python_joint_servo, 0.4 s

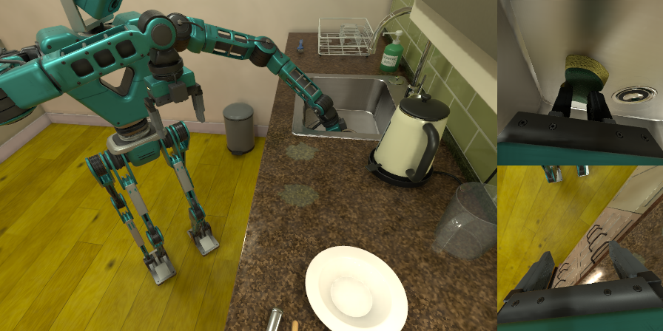R joints 100 6 -80 86 -80 101 -98, 407 46 1082, 0 0 -100, 0 100 0, 94. L joints 44 66 -76 50 -109 32 -137, 450 670 733, 35 35 -87, -71 70 0, 27. Torso joints 205. Camera 959 -138 1441, -62 41 -67, 59 81 -5
right.servo_j([1.749, 0.101, -1.403, 1.506, -1.403, 1.764, -1.707])
right.gripper.move(0.094)
left.servo_j([0.761, 1.147, -1.319, 0.869, -1.899, 0.550, -2.389])
left.gripper.move(0.027)
torso.move(0.205)

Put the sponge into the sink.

right.servo_j([1.749, 0.097, -1.404, 1.500, -1.403, 1.765, -1.709])
left.servo_j([0.753, 1.129, -1.320, 0.841, -1.885, 0.540, -2.407])
left.gripper.move(0.024)
